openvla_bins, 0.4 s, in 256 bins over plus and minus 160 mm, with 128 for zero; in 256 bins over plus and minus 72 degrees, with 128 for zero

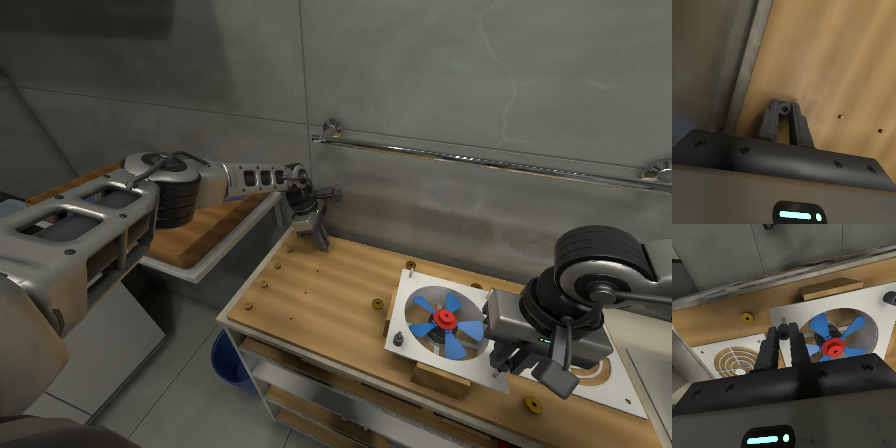R 250 201 376, 0 78 63, -94 -22 27, 15. L -33 55 704, 33 78 53, -23 62 -75, 14. Base. Camera 1322, 0 -77 -63

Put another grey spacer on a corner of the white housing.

128 129 129 128 128 128 28 128 128 128 128 128 128 28 128 128 128
